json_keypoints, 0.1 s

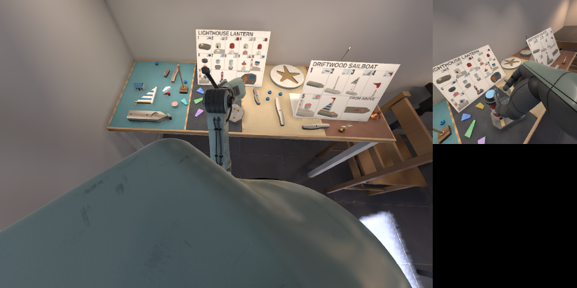R 431 468 256, 14 68 -72, 98 -20 0, 26, tips 20 24 148, 20 86 150, 8 54 76, -13 52 68. Base. Head 53 63. Camera 69 50 788, 28 37 -89, 80 -60 0
{"arm": {"points": [414.4, 386.3, 341.9, 407.9, 472.9, 255.9, 453.3, 463.7, 255.7], "thumb": [19.5, 24.3, 148.2], "index": [20.2, 85.9, 149.8], "middle": [8.4, 53.6, 75.6], "ring": [-13.4, 51.7, 67.6]}, "base": [0.0, 0.0, 0.000], "head": [0.925, 1.095]}

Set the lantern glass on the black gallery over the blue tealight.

{"arm": {"points": [430.3, 374.7, 349.0, 434.1, 459.3, 262.6, 464.4, 452.4, 262.7], "thumb": [20.4, 35.0, 146.5], "index": [21.5, 75.9, 147.9], "middle": [8.4, 53.8, 76.3], "ring": [-13.4, 50.8, 68.1]}, "base": [-0.3, 0.0, 0.000]}
